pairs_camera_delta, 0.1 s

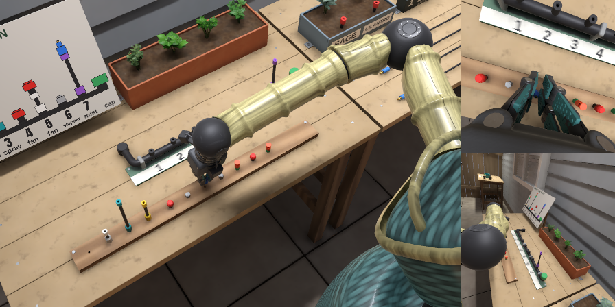R -72 51 1297, -14 37 92, 83 -46 31, 12. Camera 1159, 0 -57 -82

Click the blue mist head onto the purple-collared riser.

position x=+14 y=-35 z=-9 rotation rx=-0.1 ry=+0.0 rz=+0.0 grip=-12
